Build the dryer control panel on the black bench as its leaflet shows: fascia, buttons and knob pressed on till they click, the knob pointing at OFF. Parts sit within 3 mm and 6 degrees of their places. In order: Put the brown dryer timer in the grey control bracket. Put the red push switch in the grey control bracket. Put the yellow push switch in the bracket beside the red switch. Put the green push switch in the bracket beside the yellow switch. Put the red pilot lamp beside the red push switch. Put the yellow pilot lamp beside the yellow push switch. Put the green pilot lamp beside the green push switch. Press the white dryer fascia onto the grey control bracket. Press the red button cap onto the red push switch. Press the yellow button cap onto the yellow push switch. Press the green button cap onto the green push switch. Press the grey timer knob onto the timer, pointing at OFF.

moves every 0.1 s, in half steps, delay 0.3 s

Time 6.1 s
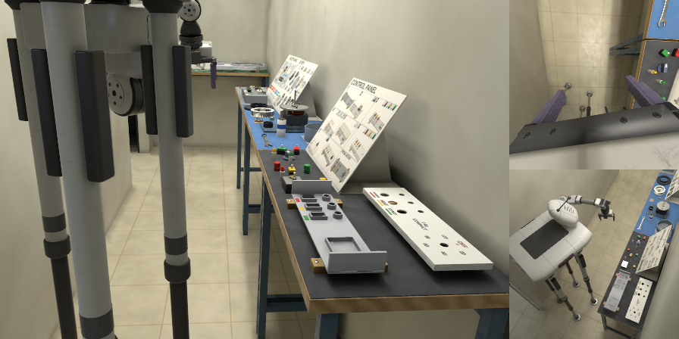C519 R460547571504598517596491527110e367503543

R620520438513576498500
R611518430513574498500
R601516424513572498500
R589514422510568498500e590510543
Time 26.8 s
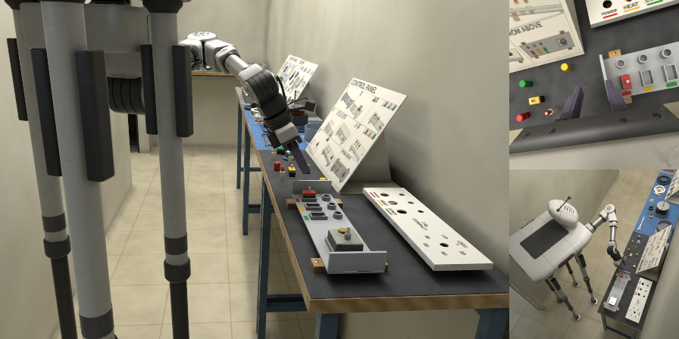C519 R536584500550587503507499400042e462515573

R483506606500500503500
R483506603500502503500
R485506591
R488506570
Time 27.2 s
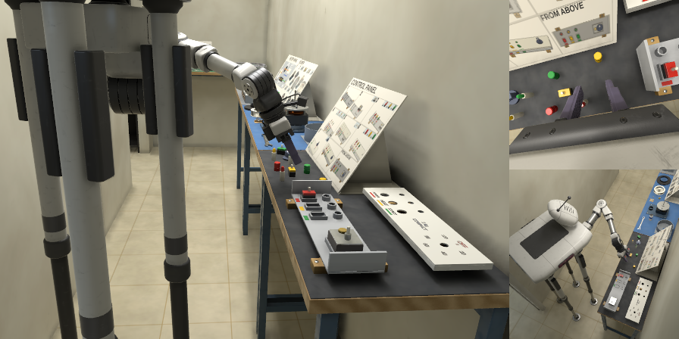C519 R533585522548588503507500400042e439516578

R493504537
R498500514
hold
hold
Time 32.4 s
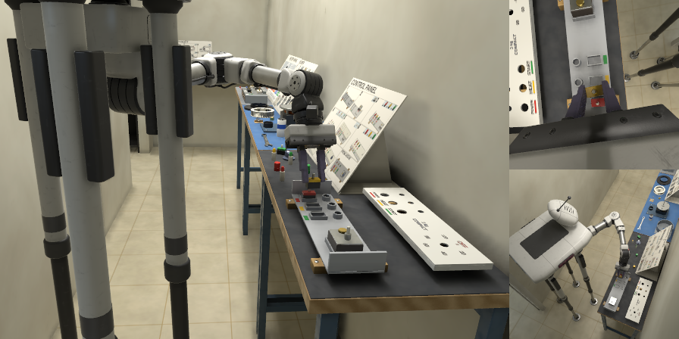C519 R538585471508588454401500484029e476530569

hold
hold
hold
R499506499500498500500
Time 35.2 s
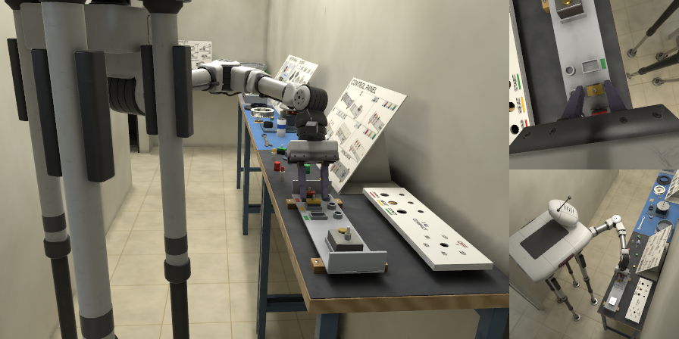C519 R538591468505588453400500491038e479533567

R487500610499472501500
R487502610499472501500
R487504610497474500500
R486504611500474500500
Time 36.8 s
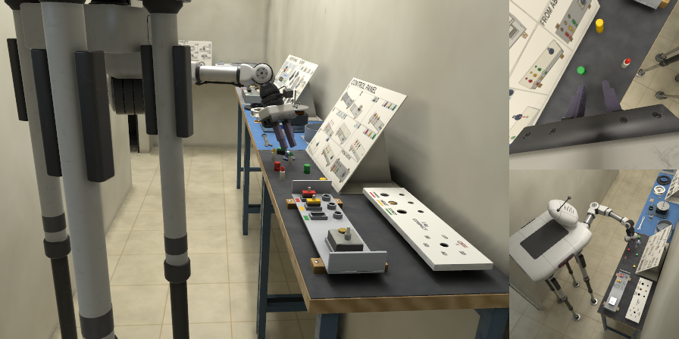C519 R530585554537586466432500427030e418534580

R488504613501476499500
R486504608501482499500
R486502593500488500500
R491504573500494500500
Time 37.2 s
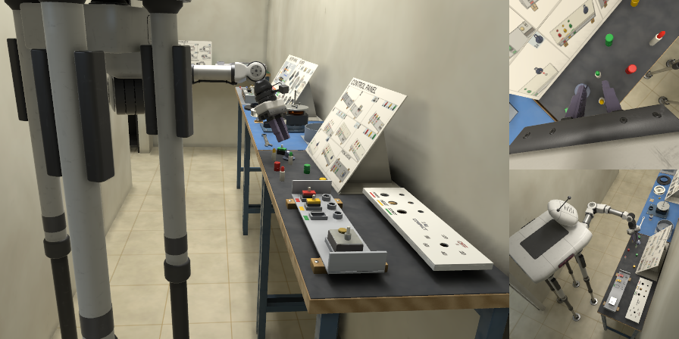C519 R528586577543586473448499415030e413535579

R496504540
R498502514
hold
hold
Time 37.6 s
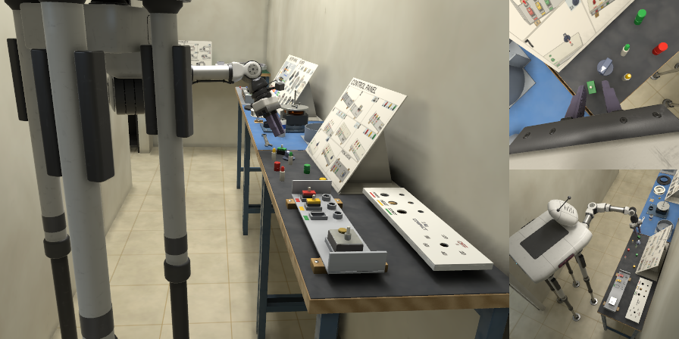C519 R526587596545586477456499410030e414537579

R512514495500498500500
R522530490499498499500
R522548490499498499500
R511556497
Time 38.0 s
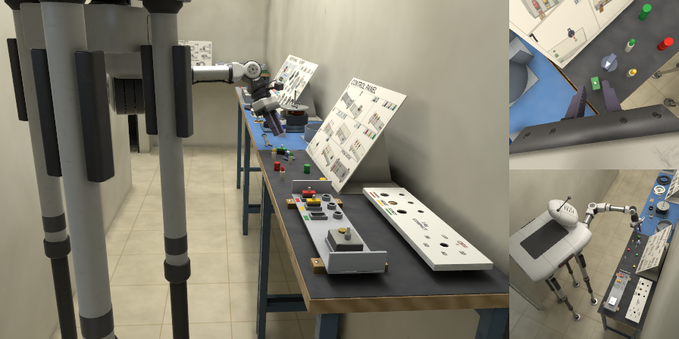C519 R526587598546586478456500410030e414537579

R504550498
R501532499
R500514500
hold
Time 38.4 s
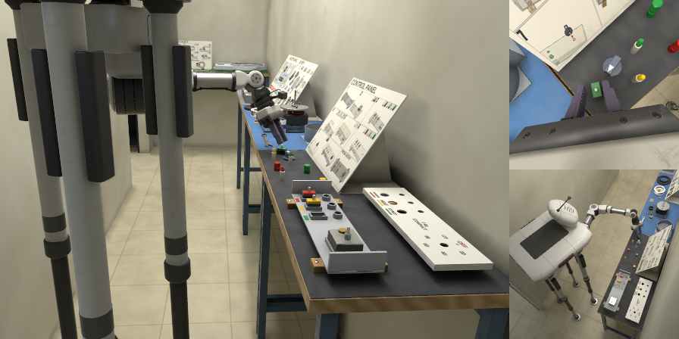C519 R529595597546586478457499410030e416541579

hold
R500500500500500500470
hold
hold
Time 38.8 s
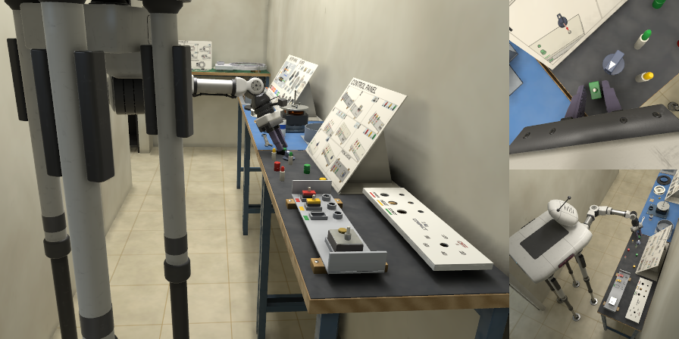C519 R530600596546586478457500410030e416544579

hold
hold
hold
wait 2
R500476500
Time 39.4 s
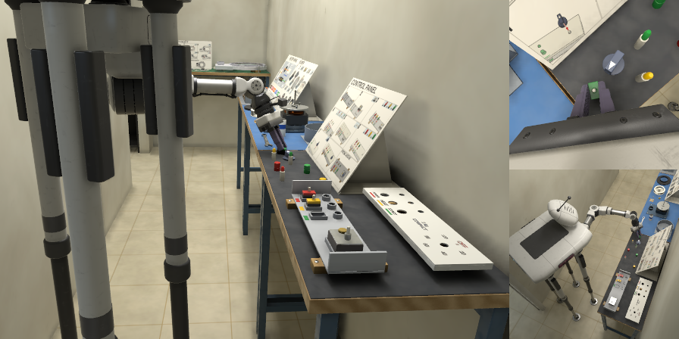C519 R530600596546586478457500410017e416544579

R500450497
R501426487500498500500
R503420470500496500500
R507444436500494500500
R509474406500490500500
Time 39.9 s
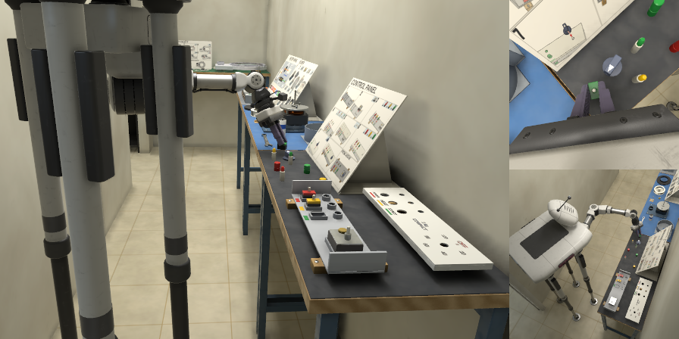C519 R530593596546586478457500409017e416541579

R511496389500488500500
R511500386500488500500
R512500385500488500500
R512500385499488501500
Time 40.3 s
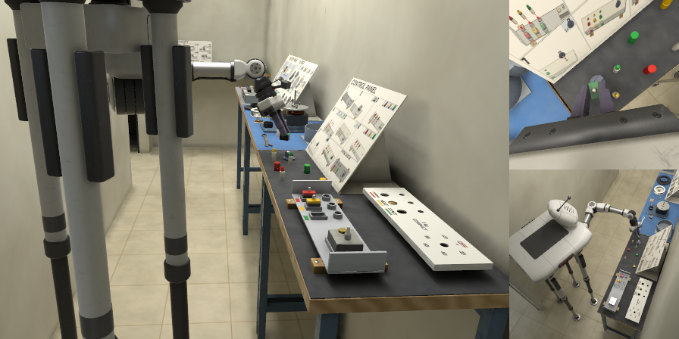C519 R531583579548586482464500407017e412531578

R512502385499488501500
R512502387500488500500
R512500387500488500500
R511500386500488500500
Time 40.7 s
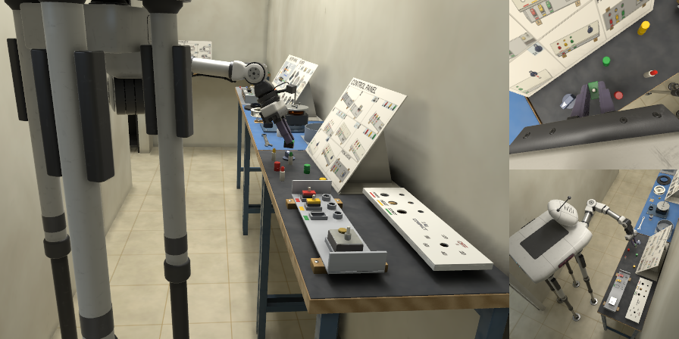C519 R532583558549586485471500404017e413526578

R511502386500488500500
R512502387500488500500
R512500387499488501500
R512498387500488500500
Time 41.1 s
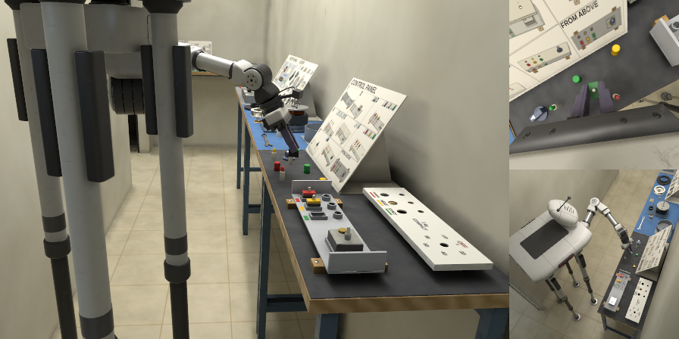C519 R534583534550586490479500402017e421518578

R512500387500488500500
R514500386500486500500
R512500385500486500500
R512498385500488500500
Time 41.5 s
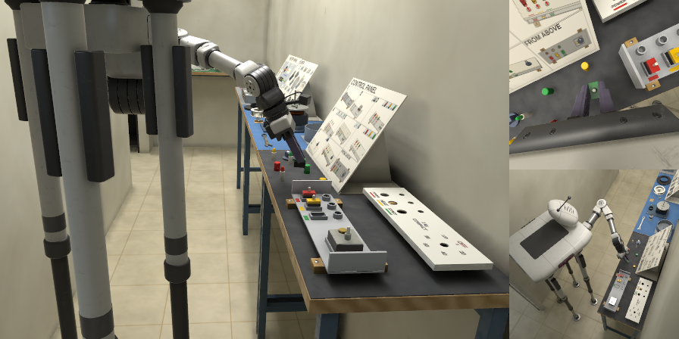C519 R536583511551586494487500401017e440513577

R511498386499488499500
R512498387499488499500
R512500387500488500500
R512502387500488500500
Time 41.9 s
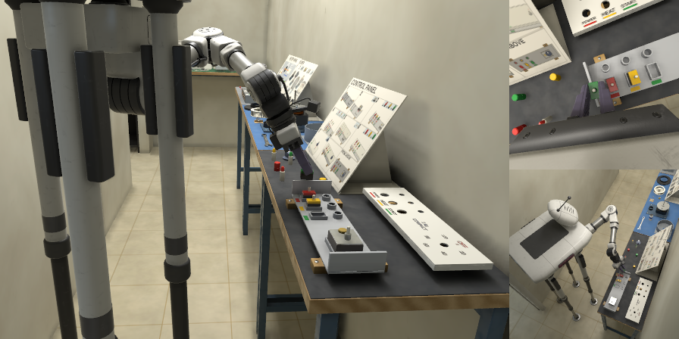C519 R538583487551586498496500400017e467512570

R509516403500490500500
R507532426500492500500
R505536459
R502532483
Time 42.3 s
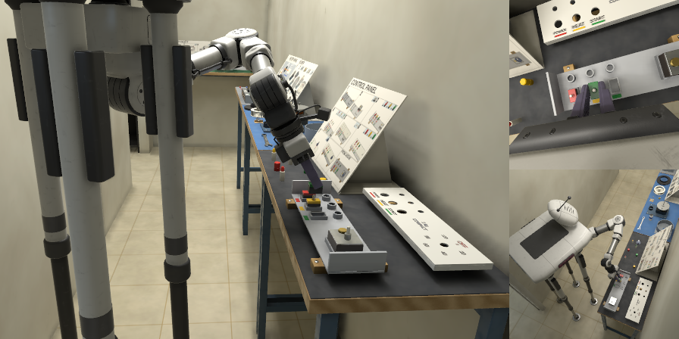C519 R539583464551586502505500400017e493512553

R500520497
hold
hold
hold
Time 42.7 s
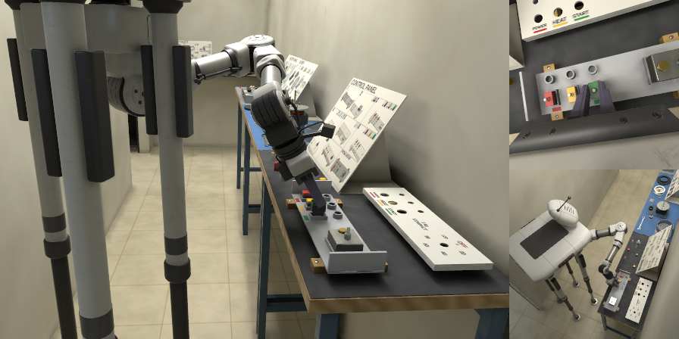C519 R540590456551586504508500400017e504516542

R501506501500498500500
R504512501
R504516501
R503516500
R501520501
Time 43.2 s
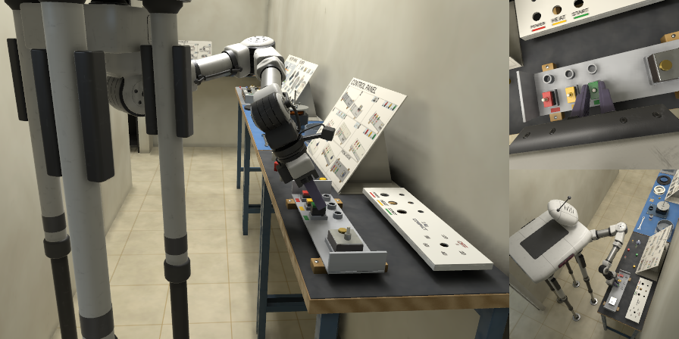C519 R540592456551586504508500400017e504517542

R501526501
R501514501
hold
hold
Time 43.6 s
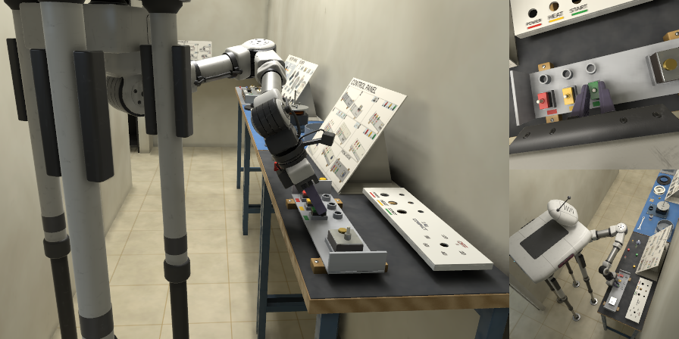C519 R540594456551586504508500400017e505519542

R501506501
R500502500499500501510
R500500500499500501509
hold
hold
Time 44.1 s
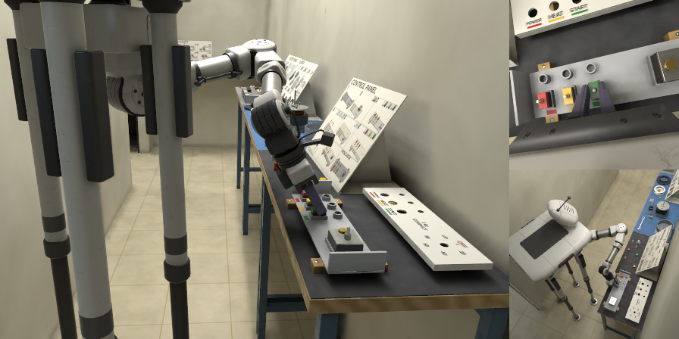C519 R540594456551586504508500400017e505519541

hold
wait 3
R500476503
R496456510
R488450540501500501500
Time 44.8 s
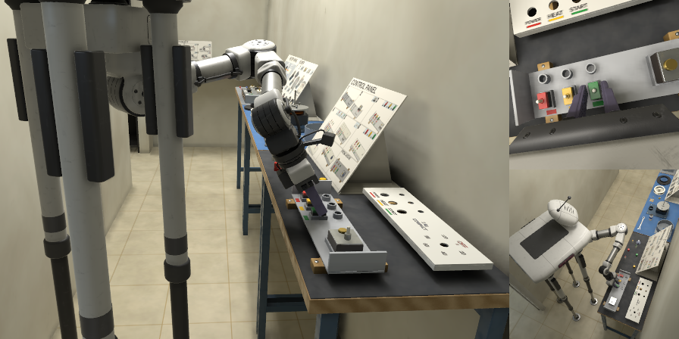C519 R540594456551586503508499400026e505519542

R480462570e433464563
R474480595500502503500
R469496604
R467504608500502503500
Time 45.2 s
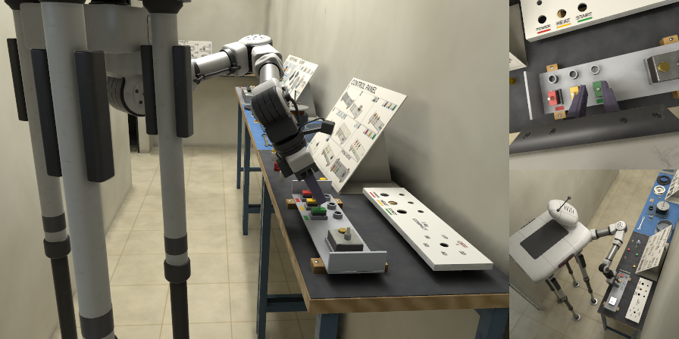C519 R539587459551586504508499400026e501515545

R469506606500502503500
R469506606500502503500
R469504606500502503500e361498553
R469504609500502503500e358494539
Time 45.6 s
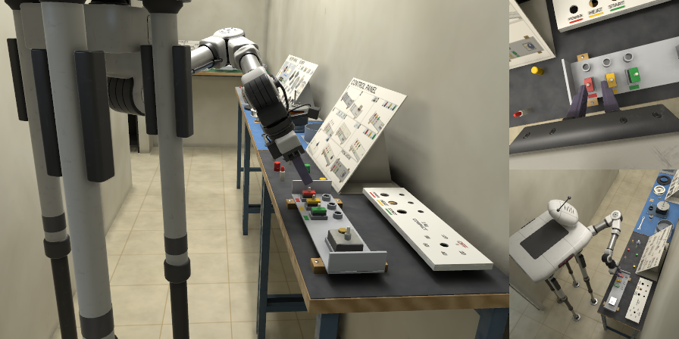C519 R534585480550587503507499400026e480512563

R470504608500502503500
R470506608
R470506605500500503500
R474506589
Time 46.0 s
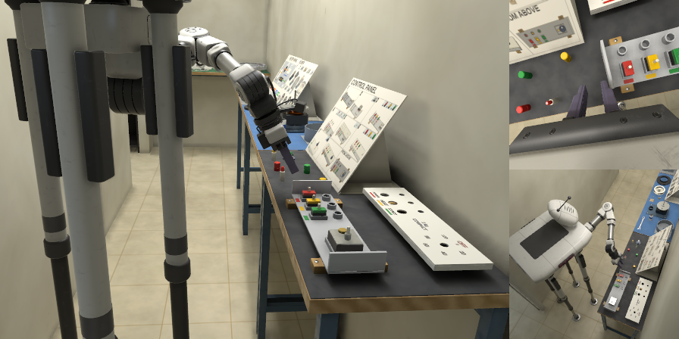C519 R529585502548588502505499400026e452512575

R480504570
R488504540
hold
R500500500
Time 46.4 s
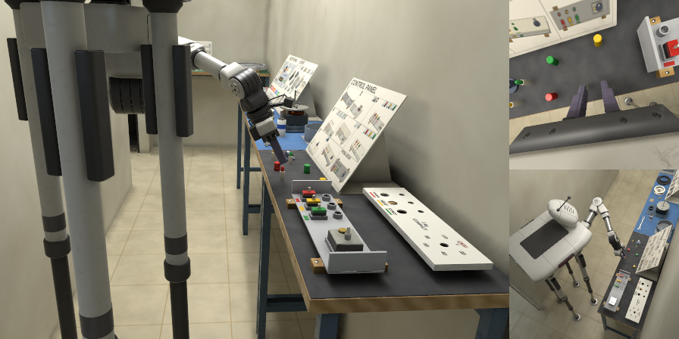C519 R523587523547588502505500400026e427513578

hold
hold
hold
R511514502
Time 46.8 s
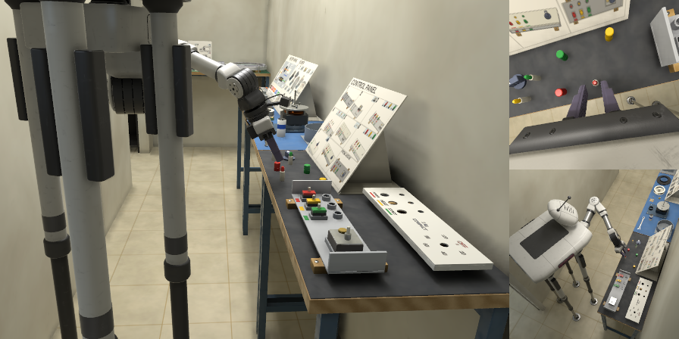C519 R522587529547588502505500400026e421514577

R521528503
R521546503
R513554501
R504546498
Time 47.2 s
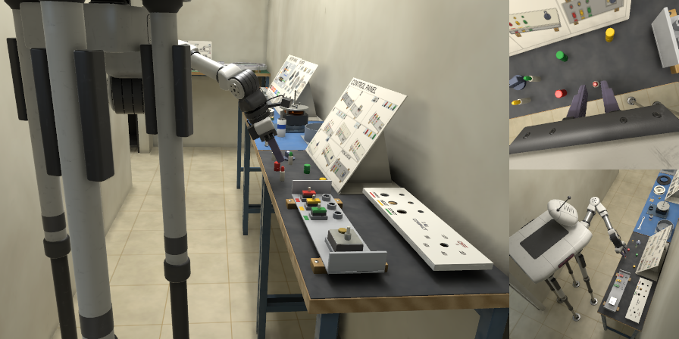C519 R524589529547588502505500400026e422514577

R501530499e506514505
hold
R500504500
hold
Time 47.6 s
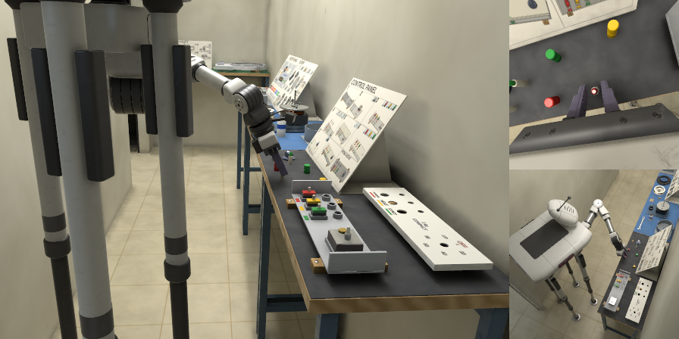C519 R526599529547588502505500400026e428521579

R500500500500502500474
hold
hold
hold
hold
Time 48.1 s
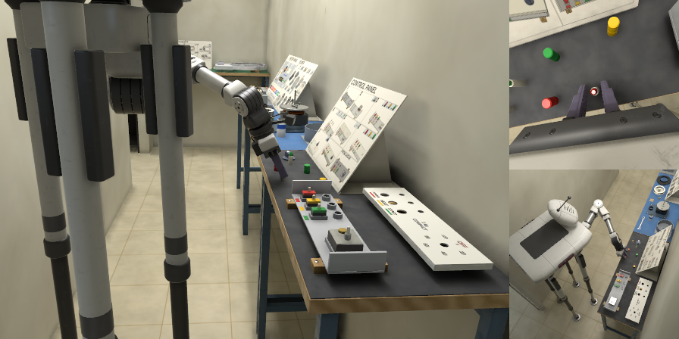C519 R526599529547588502504500400026e428521579

hold
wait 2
R500478500
R500454500
R504432493
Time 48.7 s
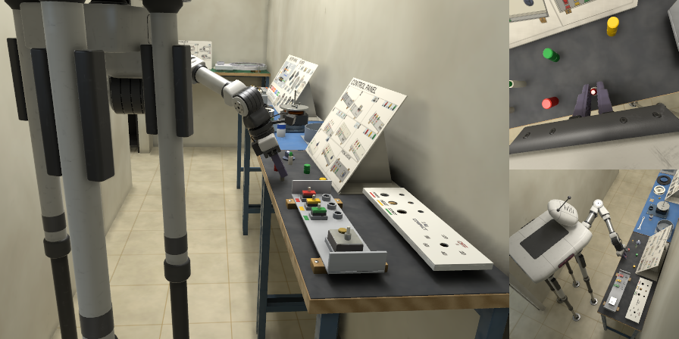C519 R526599529547588502504500400013e428521579

R510426480
R524442452500504500500
R539468427500506500500e583474494
R549488410500506500500
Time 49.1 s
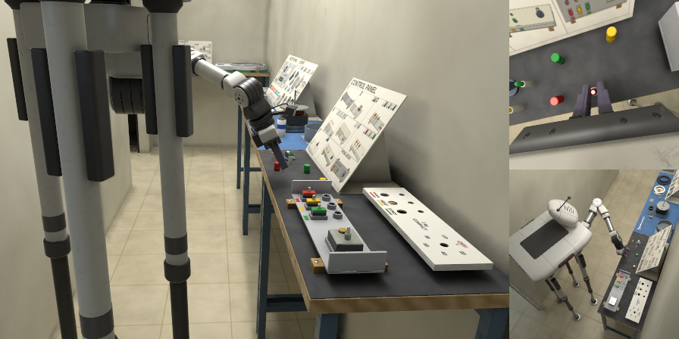C519 R526591528547588502504500400013e427516578

R552494407500506500500
R552498404499508499500
R550498405499508499500
R550498405500506500500
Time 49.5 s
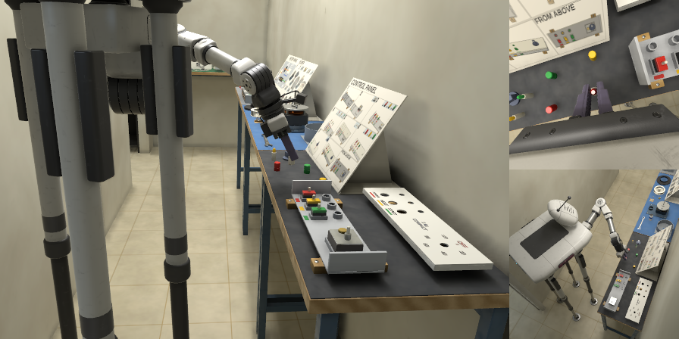C519 R533583515547588500501500400013e441510576

R550500408500506500500
R543516423500506500500
R532530440
R518534468
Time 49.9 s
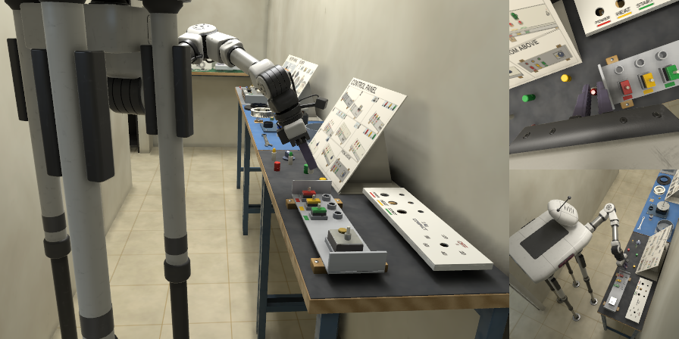C519 R542582495547588498496500400013e466510570

R506530487500502497500
R501518499
R499508499500500500500
R500500500
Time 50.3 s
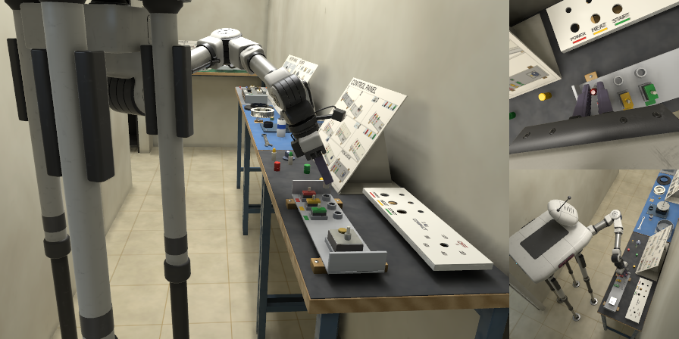C519 R549587482547588497494500400013e481513563

hold
R501500501
R501506501
R501514501
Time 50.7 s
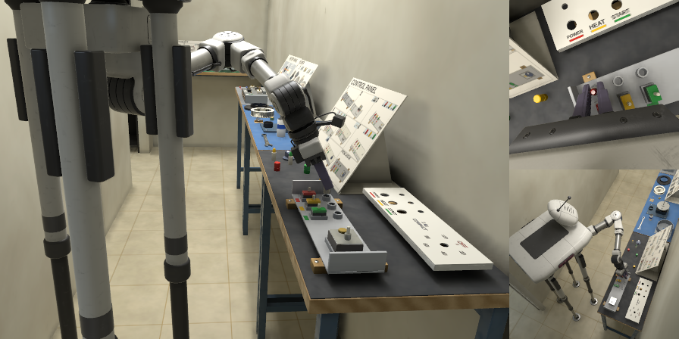C519 R549590482547588497493500400013e482515563

R501518501
R500518500
R500516500
R500514500
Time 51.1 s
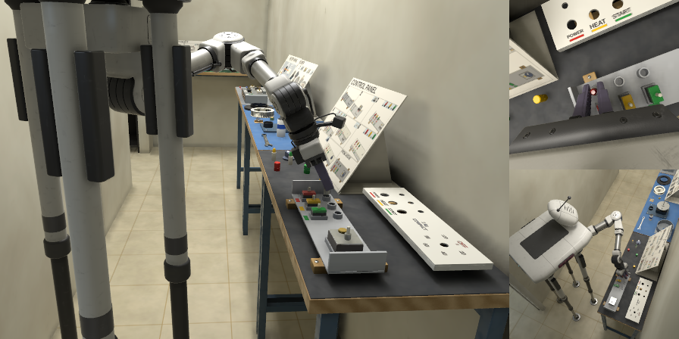C519 R549591482547588497493500400013e482515563

R500510500
hold
hold
R500502500
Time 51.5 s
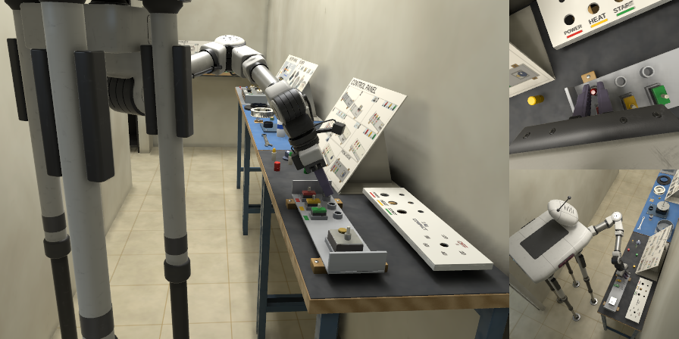C519 R549594482547588497493500400013e483518563

R501500501500500500510
R501498501
hold
hold
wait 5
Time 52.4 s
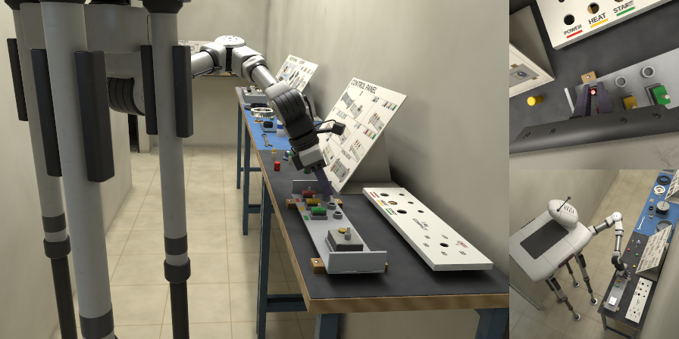C519 R549594482547588496493500400013e483518563

hold
R497478500
R496454504500500500503
R487442529500492500500e461456511
R480448558500482500500
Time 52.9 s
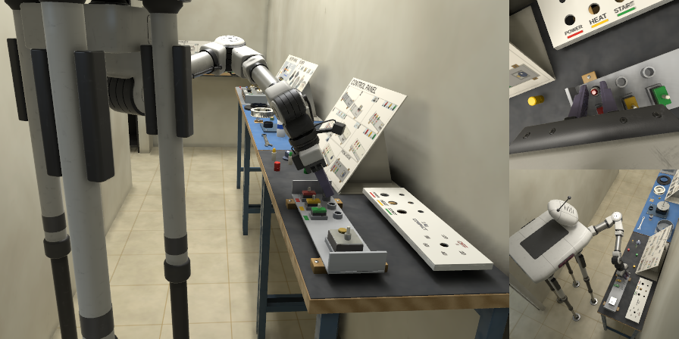C519 R550594482547588497493500400023e483518563

R469468585500474500500
R463490601500470500500
R462502608500468500500
R460504610500468500500
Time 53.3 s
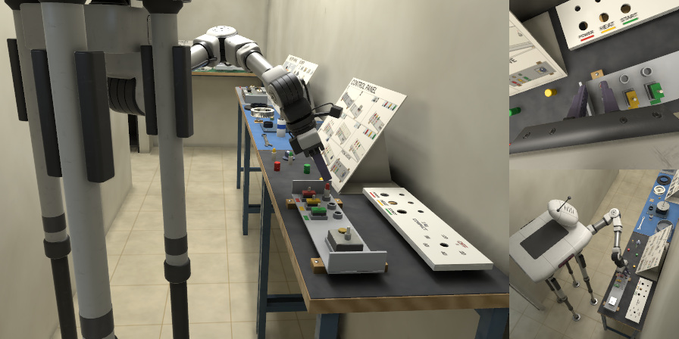C519 R547583490548588500501500400026e472509567

R460504610500468500500
R459504608501468499500
R459504608501468499500e413494510
R459504608500468500500e415492504
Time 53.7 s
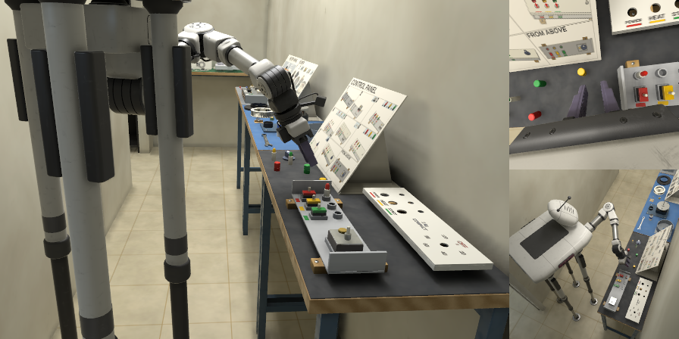C519 R541583510547588509521499402026e457509573

R459504608500466500500
R459504608501466499500
R459502608501468499500
R459504608501470499500
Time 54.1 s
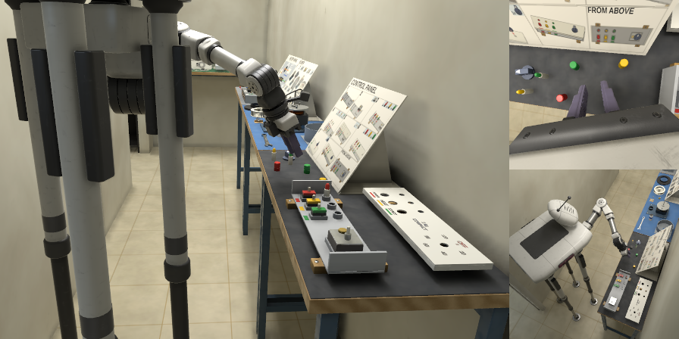C519 R532584535544588521545499411026e434509576

R460506607501472501500
R460510604501476501500
R466512588500486500500e451504491
R474512568500494500500
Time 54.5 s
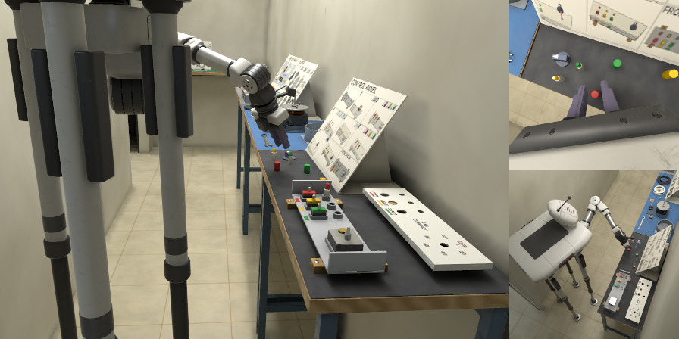C519 R524585558539587531564499423026e420510576

R486508539
hold
hold
hold
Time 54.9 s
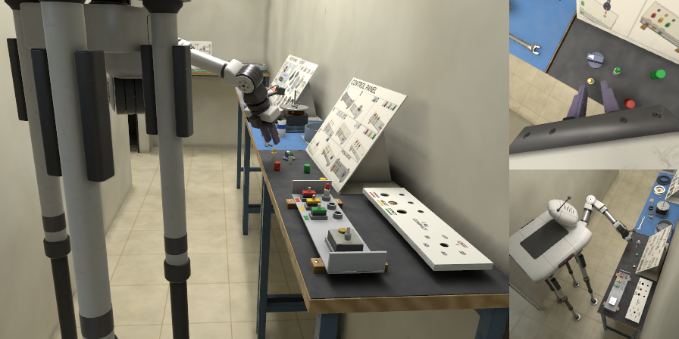C519 R519587574535587534570499429026e413511575

hold
hold
hold
R501500499
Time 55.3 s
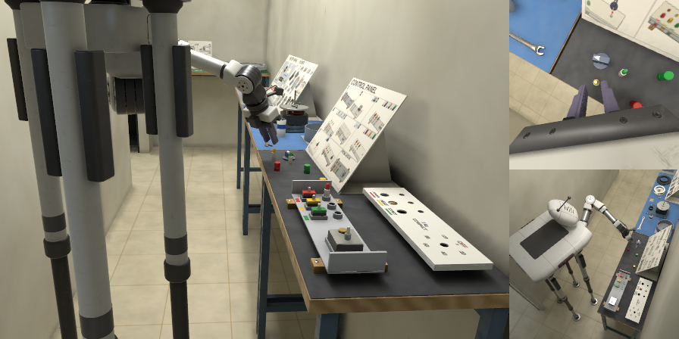C519 R518587575535587534570500429026e412511575

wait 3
R509512508
R518526513501498499500
R518546513
R510554509
R504546504
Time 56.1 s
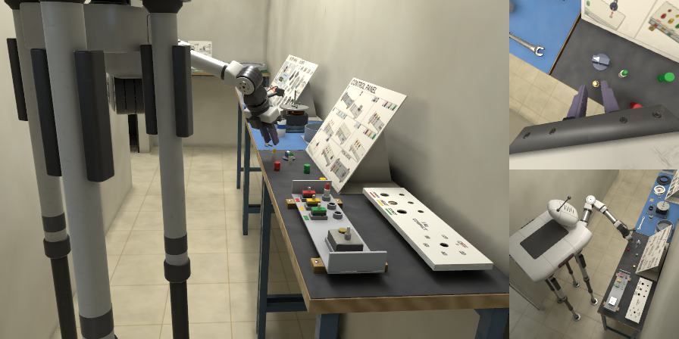C519 R520589576535587534570500429026e413512575

R501530501
R500514500
hold
hold
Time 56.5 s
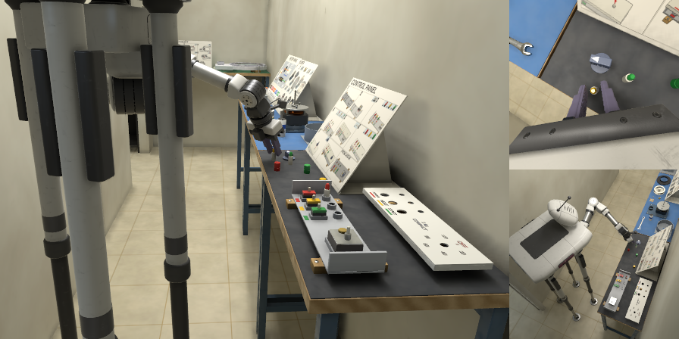C519 R522598578535587535571500429026e417518578

R500500500500500500474
hold
hold
hold
hold
